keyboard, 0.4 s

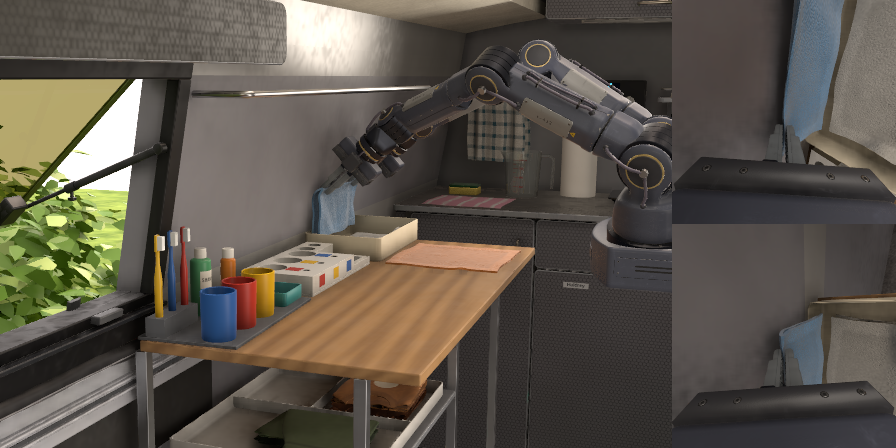R 46 255 2273, -69 67 26, 63 74 -23, 4. L -17 255 2104, -69 67 26, 63 74 -23, 4. Base. Camera 1239, 0 16 99, 100 0 0

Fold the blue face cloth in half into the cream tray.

R> d9 f18 s3 k1 l1 x4 L> d8 f18 s3 k1 l2 x1
